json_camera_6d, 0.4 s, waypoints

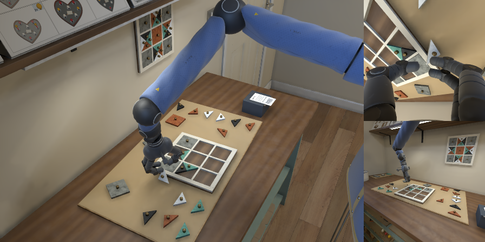R -67 179 1344, 16 60 78, -91 39 -12, 20, tips 0 -22 159, 15 21 160, -15 21 160. Base. Camera 1004, -1 -81 -58
{"arm": {"position": [-0.067, 0.179, 1.344], "rotation": [0.377, 0.694, -0.613, -0.912, 0.393, -0.116], "gripper": 0.020, "thumb": [0.000, -0.022, 0.159], "index": [0.015, 0.021, 0.160], "middle": [-0.015, 0.021, 0.160]}, "base": [0.000, 0.000, 0.000]}

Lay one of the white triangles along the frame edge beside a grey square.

{"arm": {"position": [-0.082, 0.199, 1.339], "rotation": [0.044, 0.845, -0.533, -0.975, 0.152, 0.161], "gripper": 0.021, "thumb": [0.000, -0.022, 0.159], "index": [0.015, 0.021, 0.160], "middle": [-0.015, 0.021, 0.160]}, "base": [0.000, 0.000, 0.000]}
